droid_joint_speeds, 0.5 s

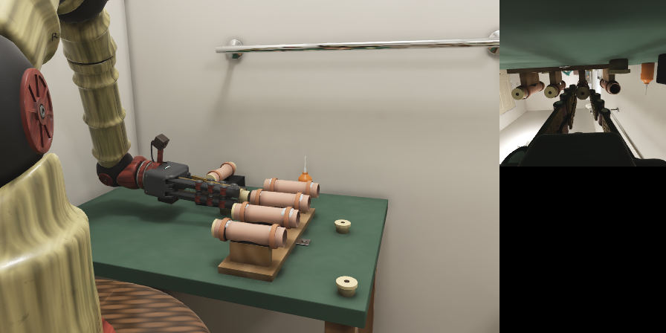R joints -7 55 22 73 -61 98 -25, 575 -172 66, -38 -92 -12, 92 -38 1, 28. Torso joints 152. Camera -233 -183 336, 97 -3 -26, -4 -100 -2

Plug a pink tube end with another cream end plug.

[0.03, -0.03, 0.01, 0.03, -0.02, -0.03, 0.00, 0.86, 0.000]
